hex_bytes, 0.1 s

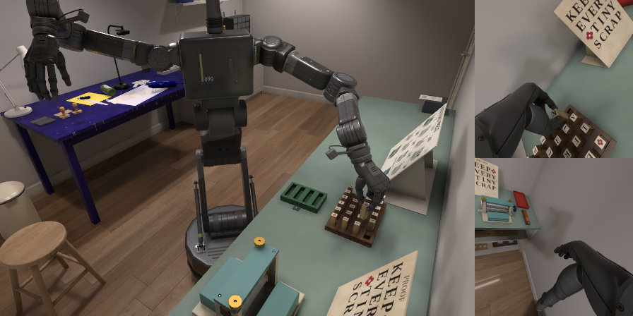R -500 243 797, 0 100 0, 13 0 -99, 96, tips 15 -12 123, 21 106 124, 4 106 125, -13 107 122, -28 104 102. L 367 594 679, 0 100 0, -54 0 84, 3, tips 15 -34 124, 16 -60 125, 7 -44 65, -10 -41 57, -21 -40 52. Base. Camera 722, -2 52 85, 100 3 0

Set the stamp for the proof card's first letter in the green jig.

8057FD7FD80080080000080080080080080080080080080080080080080080080081889B7FF802800A2EFFF800800800800800800800800800800800800800800800800800800
